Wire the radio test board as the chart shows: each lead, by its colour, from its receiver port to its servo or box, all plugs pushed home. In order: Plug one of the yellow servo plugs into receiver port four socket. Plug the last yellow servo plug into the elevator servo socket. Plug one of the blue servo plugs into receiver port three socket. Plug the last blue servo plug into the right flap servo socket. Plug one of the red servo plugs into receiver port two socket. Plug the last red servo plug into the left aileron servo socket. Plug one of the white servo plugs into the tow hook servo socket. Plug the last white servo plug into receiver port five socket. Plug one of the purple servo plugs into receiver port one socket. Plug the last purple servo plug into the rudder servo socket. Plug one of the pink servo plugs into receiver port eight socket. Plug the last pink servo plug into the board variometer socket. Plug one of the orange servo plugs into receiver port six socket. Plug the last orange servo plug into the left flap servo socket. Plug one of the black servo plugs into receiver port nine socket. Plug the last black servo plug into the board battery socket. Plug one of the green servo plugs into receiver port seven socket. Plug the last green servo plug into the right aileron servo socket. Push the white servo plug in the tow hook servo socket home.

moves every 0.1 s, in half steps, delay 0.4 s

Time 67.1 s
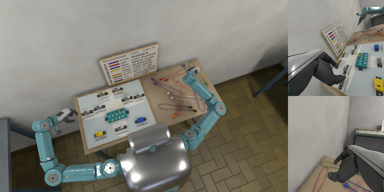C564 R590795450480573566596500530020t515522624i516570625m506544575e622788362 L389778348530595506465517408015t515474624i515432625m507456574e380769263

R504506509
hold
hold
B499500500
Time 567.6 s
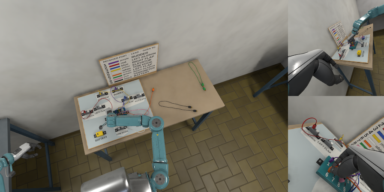C564 R438822364500600500467499594000t515538624i516555625m506544566e520771332 L341778295530595506464518408014t515474624i515432626m507457574e333766209

Ri500499500
Rt500501500
hold
Rm500500501
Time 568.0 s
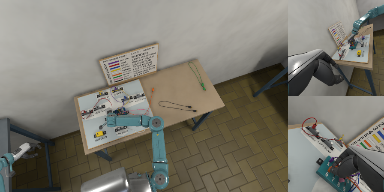C564 R438822364500600500467500594000t515538624i516555625m507544570e520771332 L341778295530595507464518408014t515474624i515432626m507457574e333765209

hold
hold
hold
Rm500500501
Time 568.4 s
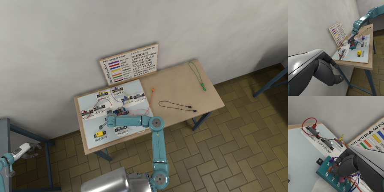C564 R438822364500600500467500594000t515538624i516555625m507544571e520771332 L341778295530595507464518408014t515474624i515432626m507457574e333765209

hold
hold
hold
Rt500500499
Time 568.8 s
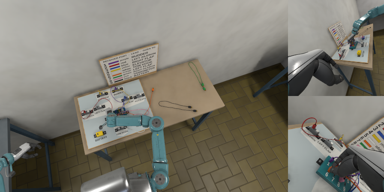C564 R438822364500600500467500594000t515538624i516555625m507544572e520771332 L341778295530595507464518408014t515474624i515432626m507457574e333765209

R500504500i500500501 L501496503501496498500
R500502500t500496500i500504501m500500501 L504484509503484492500
R500498500t500491501i499510501m500500502 L506476518502472485500
R500496500t500488501i499513500 L510482525503466483500
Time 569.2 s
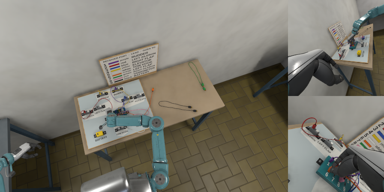C564 R438822364500600500467500594000t515538624i516555625m507544572e520771332 L341778295530595507464518408014t515474624i515432626m507457574e333765209

R500488500t500491500 L513492532504466482500
R500478500 L516502538504466482500
R503464499 L517508541503466483500
R507444500 L518512542505466484500
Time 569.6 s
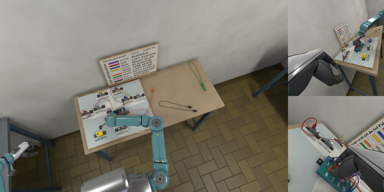C564 R438821364500600500467500594007t515531625i516562626m507544574e520770332 L343774299537592514483522404014t515474624i515432626m507457574e334766207

R519426500499498502500 L520516543506468483500
R542420498500490504500e550462496 L523520547504466482500
R565422498499482509500e585470492 L522520551503466483500
R584434498498476511500e607482484 L524520553503466483500
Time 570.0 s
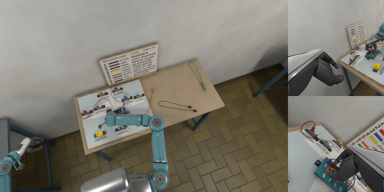C564 R439813364500600500467500594015t515526624i515568626m507544574e521767332 L347775308543586527510525404014t515474624i515432626m507457574e334767206

R595450498498474511500 L524524553503466483500
R600460499497472512500 L525526554504466482500
R603470498497472512500 L527528555504466482500
R605474497497472512500 L528528557503466483500
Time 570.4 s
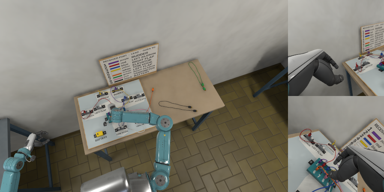C564 R451797363495600499456498590015t515526624i515568626m507544574e537761330 L352779319546580540537524410014t515474624i515432626m507457574e333767208

R608478497498472511500 L527528559505466484500
R607482498498474511500 L527528562506464483500
R607484498498474511500 L528528565504464482500e509504581
R607484498498474511500 L529530567504466482500
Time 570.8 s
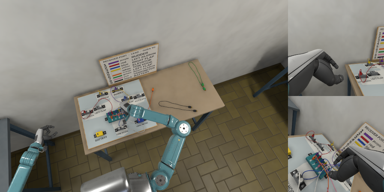C564 R473790362486599496439494579015t515526624i515568626m507544574e561764321 L358785332544573553560520422014t515474624i515432626m507457574e333767217

R607484498498476511500 L530530568505466484500
R607480498499476509500 L534532571505464484500
R605478497497478508500 L535532576506464483500
R603472498497480508500 L538532583504466482500e550518604
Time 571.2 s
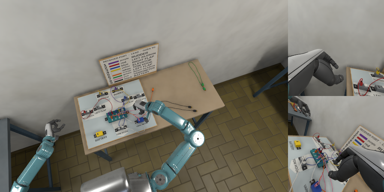C564 R496786361478597492426489566015t515526624i515568626m507544574e578768308 L364791346538565565579513441014t515474624i515432626m507457574e335769233

R589472497499484506500 L535530576502472485500
R550484498 L522516544503484492500
R514496500500496500500 L506506513501494498500
hold
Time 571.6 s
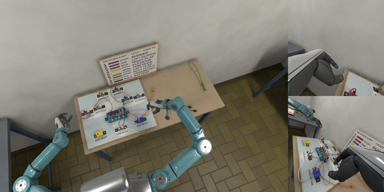C564 R519780360473595487417483553015t515526624i515568626m507544574e585768299 L372798363528559576593503463014t515474624i515432626m507457574e343773255

hold
hold
R500500500
B500497500
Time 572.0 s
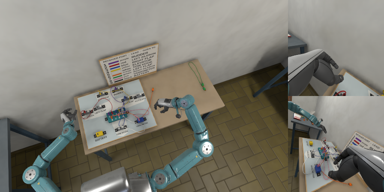C564 R525778359472595486415482550015t515526624i515568626m507544574e585768298 L374800368525557578595500470014t515474624i515432626m507457574e348775262

B500492500
B500484500
B500477500
B500470500
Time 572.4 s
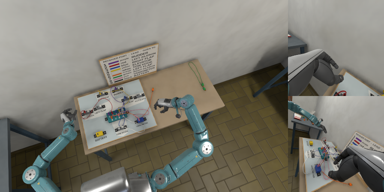C564 R525778359472595486415482550015t515526624i515568626m507544574e586768298 L374800368525557578595500470014t515474624i515432626m507457574e348775262

B500463500
B500457499
B500452499
B499447500
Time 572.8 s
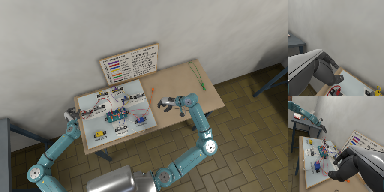C564 R534778363472595486415482550015t515526624i515568626m507544574e595768301 L383800372525557578595500470014t515474624i515432626m507457574e357775265

B499442500
B500438499
B500435499
B500433500
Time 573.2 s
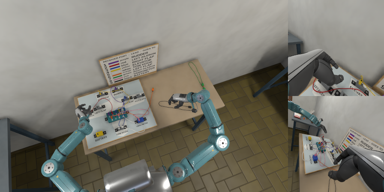C564 R555778369472595486415482550015t515526624i515568626m507544574e615768308 L404800379525557578595500470014t515474624i515432626m507457574e377775272

B500431500
B500430499
B499430499
B499431499
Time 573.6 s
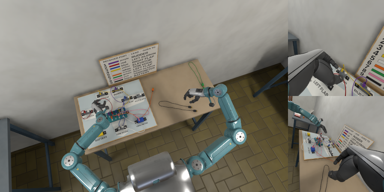C564 R582778379472595486415482550015t515526624i515568626m507544574e642768317 L431800388525557578595500469014t515474624i515432626m507457574e405775282

B500432500
B500434500
B500437499
B500441499
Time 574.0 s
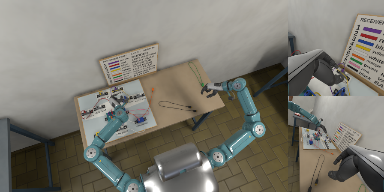C564 R609778388472595486415482550015t515526624i515568626m507544574e665768324 L458800397525558578595500469014t515474624i515432626m507457574e427775290

B500445500
L498500499 B499450500
B499455500
B500461499
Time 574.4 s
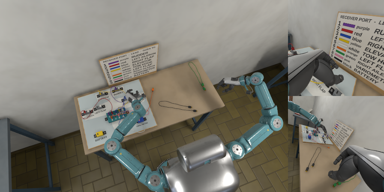C564 R640778398472595486415482550015t515526624i515568626m507544574e699768336 L489800408525558578595500469014t515474624i515432626m507457574e461775302

B500467499
B500474500
B500482500
B500489500
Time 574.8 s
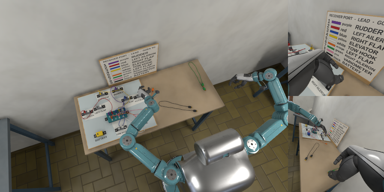C564 R659778404472595486415482550015t515526624i515568626m507544574e719768342 L508799414525557578595500469014t515474624i515432626m507457574e481775308

hold
hold
hold
hold
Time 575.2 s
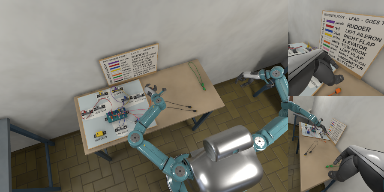C564 R668778407472595486415482550015t515526624i515568626m507544574e727768345 L517800417525558578595500469014t515474624i515432626m507457574e489775311

hold
L500504486500492500500
L498516473500484500500
L499552476500484500500
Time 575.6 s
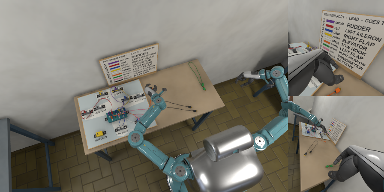C564 R667778407472595486415482550015t515526624i515568626m507544574e727768345 L516800417525557578595500469014t515474624i515432626m507457574e489775311

L501586484500488500500e507540504
L501602494500490500500e513558506
L502596501500492500500e521576504
L502582508e524574503
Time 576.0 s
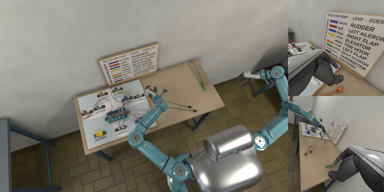C564 R668778407472595486415482550015t515526624i515568626m507544574e727768345 L516805413519557580597500477014t515474624i515432626m507457574e489777311

L503564511500498500500e522558502
L502536508
hold
L500500500
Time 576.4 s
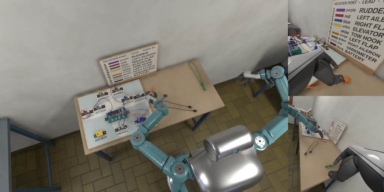C564 R667778407472595486415482550015t515526624i515568626m507544574e727768345 L516823413515558580598500482014t515474624i515432626m507457574e492788311

hold
hold
L504504519
L506506539
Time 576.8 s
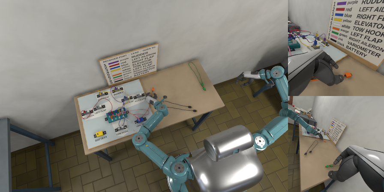C564 R667778407472595486415482550015t515526624i515568626m507544574e727768345 L516829414514558581599500483014t515474624i515432626m507457574e495795312

L507512545
L508516536500498500500
L506520525
L502522515
L501522510
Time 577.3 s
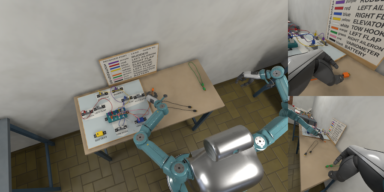C564 R668778407472595486415482550015t515526624i515568626m507544574e727768345 L517830419514558581599500483014t515474624i515432626m507457574e499796316

L501518506
L501510503
hold
hold
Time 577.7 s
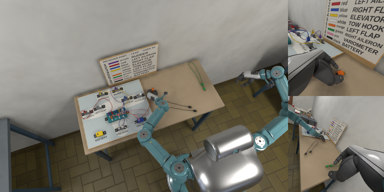C564 R667778407472595486415482550015t515526624i515568626m507544574e727768345 L518835424513558581599500484014t515474624i515432626m507457574e503799319

Lt499498500i500503500
Lt499496500i500505500
hold
Lt499496500i500506500
Lt499496500i500507499
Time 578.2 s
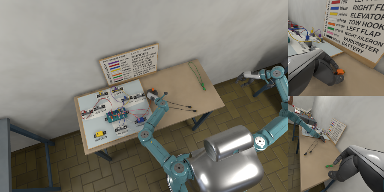C564 R668778407472595486415482550015t515526624i515568626m507544574e727768345 L518836425513557581599500484014t516474624i516433626m507457574e504799319

Lt499496500i500507499
Lt499496500i500507499
Lt499500500i500501500
Lt499495498i501506498
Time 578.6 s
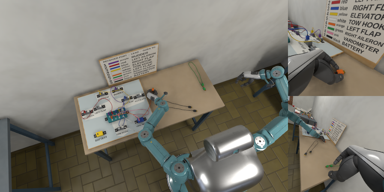C564 R668778407472595486415482550015t515526624i515568626m507544574e727768345 L518836425513557581599500484008t516470624i516438626m507457574e504799319

Lt499490497i501510497m500500497
L503508499t500487496i502513495
Lm500500497
Lt500487496i502513495m500500497
Lm500500497
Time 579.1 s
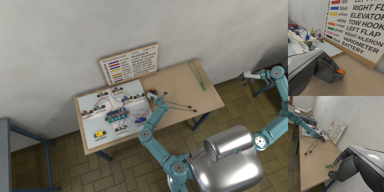C564 R668778407472595486415482550015t515526624i515568626m507544574e727768345 L518836425513557581599500484005t517469624i516441625m507457574e504799319

Lm500500497
hold
Lm500500497
L501504498
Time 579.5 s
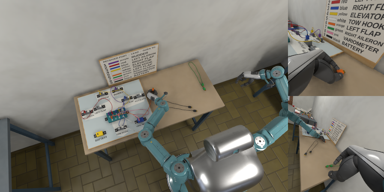C564 R668778407472595486415482550015t515526624i515568626m507544574e727768345 L518836425513557581599500484003t517467624i516442625m507456570e504799319

L499486497
L497464498m500500497e486476500
L487438494494504506500t500489497i502510497e476458497
L479428489488510511500t500494498i501506498m500499498e469450490
L470432484482514514500t500495499i501505499
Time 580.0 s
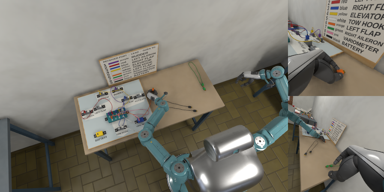C564 R668778407472595486415482550015t515526624i515568626m507544574e727768345 L518836425513557581599500484003t517467624i516442625m507456566e504799319

L463444479477514518500m500499501
L460454477475516522500
L460462477475518522500i500506498
L458470476474518519500
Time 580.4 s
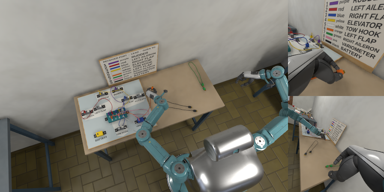C564 R668778407472595486415482550015t515526624i515568626m507544574e727768345 L515823423514563577598504479004t516468624i516441625m507456563e498789317

L458476476474516519500
L457478475475516522500e481462481
L455480477475516522500e482464479
L454484476476516520500e486470484
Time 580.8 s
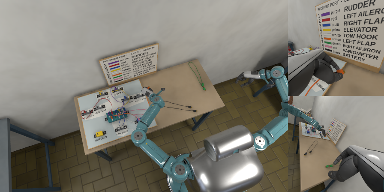C564 R667778407472595486415482550015t515526624i515568626m507544574e727768345 L506814418511578562593514466005t516468624i516441626m507455564e491780313

L455486474476516520500
L453488473475518522500
L455490474475518522500
L453490473475516522500
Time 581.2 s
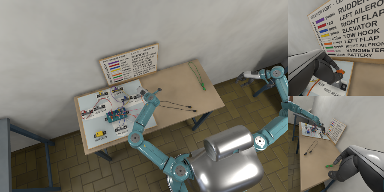C564 R668778407472595486415482550015t515526624i515568626m507544574e727768345 L497810412504589546585521451005t516468624i516441625m507455564e488773309

L453490473475516522500
L451492472476516520500
L451494472476516520500
L450494471475516522500e494480487
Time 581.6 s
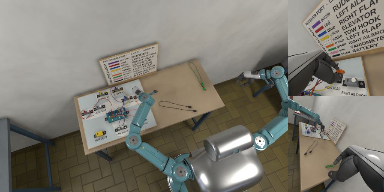C564 R667778407472595486415482550015t515526624i515568626m507544574e727768345 L486808406494596529574523437005t516468624i516441625m507455564e485769305

L451494469473516521500
L449492468473516521500
L447494467475518522500
L446494466476518520500
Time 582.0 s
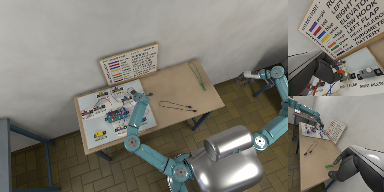C564 R667778407472595486415482550015t515526624i515568626m507544574e727768345 L475807399481597512562522425005t516468624i516441625m507455564e484766302

L443492467476516520500
L440490465475516522500
L437488461475516522500
L430482457476516520500e491486473
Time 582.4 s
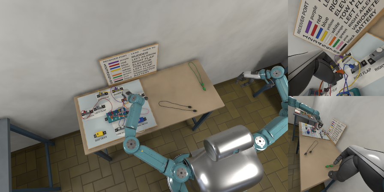C564 R667778407472595486415482550015t515526624i515568626m507544574e727768345 L463805392466594497549515414005t516468624i516441625m507455564e482764299

L432478458477516518500
L456484472485510512500
Lt501493498m500501501
Lt501494498
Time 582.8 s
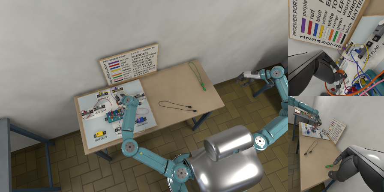C564 R668778407472595486415482550015t515526624i515568626m507544574e727768345 L451803385453587487538507408005t516468624i516441625m507455564e481763296

hold
Lt499494498
Lt499494499
hold
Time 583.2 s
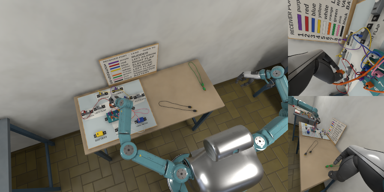C564 R668778407472595486415482550015t515526624i515568626m507544574e727768345 L441799379444581482530500405005t516468624i516441625m507456565e479761292

hold
B504505500
B511516500
B520528500
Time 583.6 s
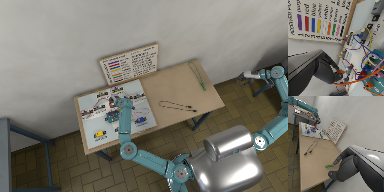C564 R667778407472595486415482550015t515526624i515568626m507544574e727768345 L441799379444581482530500405004t515468624i516441625m507456565e479761292

B528537500
B531541501
B529539501
B524532500
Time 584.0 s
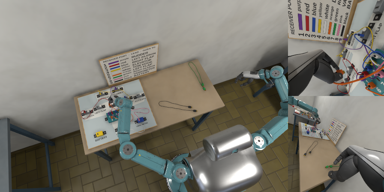C564 R663778408472595487416482550015t515526624i515568626m507544574e719768347 L437799380443580482530500405004t515468624i516441625m507456565e472761294

B515520500
B505507500
hold
hold
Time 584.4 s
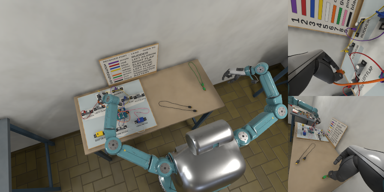C564 R643778415472595486415483550015t515526624i515568626m507544574e703768353 L417800386444581482531500405004t515468624i516441625m507456565e456761299

hold
hold
hold
hold
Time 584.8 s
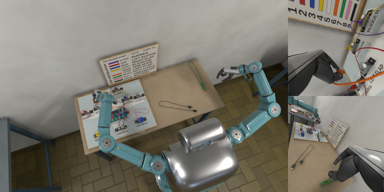C564 R638778416472595486415482550015t515526624i515568626m507544574e697768354 L412799388444581482531500405004t515468624i516441625m507456565e450761301

hold
L498508499
L495540497
L493572493
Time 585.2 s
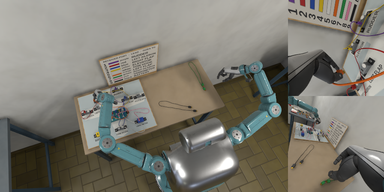C564 R638778417472595486415482550015t515526624i515568626m507544574e697768354 L412799388444581482531500405004t515468624i516441625m507456565e450761301

L493578493
L496564495500498500500
L499548497
L500536500
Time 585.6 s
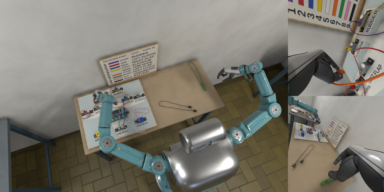C564 R638778417472595486415482550015t515526624i515568626m507544574e697768354 L411805388444581482531500405004t515468624i516441625m507456565e449764301

L499518502
L500506500
hold
hold
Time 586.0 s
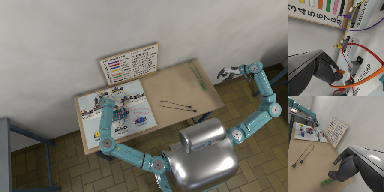C564 R638778417472595486415482550015t515526624i515568626m507544574e697768355 L410818387444581481532500405004t515468624i516441625m507456565e449769301

hold
L502506501502494497500
L503512502506490494500
L503512502505492496500
L500508500501496498500
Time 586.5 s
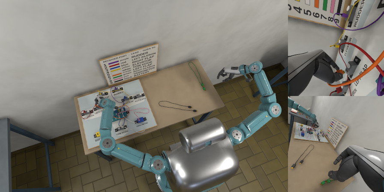C564 R638778417472595486415482550015t515526624i515568626m507544574e697768355 L410819387444581481532500405004t515468624i516441625m507456565e449769301

L499506502495496497500
L499504502490496496500
L500504500503496502500e500494500
L499504497519494507500
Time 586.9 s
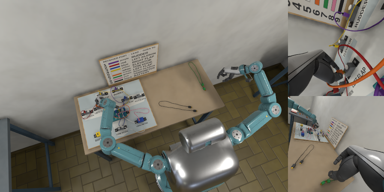C564 R638778417472595486415482550015t515526624i515568626m507544574e697768355 L410822387447583480537501407004t515468624i516441625m507456565e449770302

L499504497516494505500i501507498
Lt501492498i501509498m500499499
L499504502492500497500t502491497i502510497
L498504499487502494500t502489497i502511496m500499498
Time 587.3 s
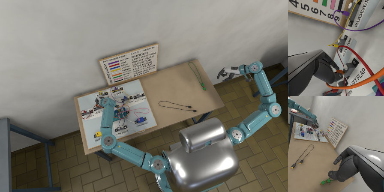C564 R638778417472595486415482550015t515526624i515568626m507544574e697769355 L410822387447583481540505408004t514468624i516441625m507456565e449770302

L498504499t502488497i502513496
Lt502486496i502514495
hold
hold
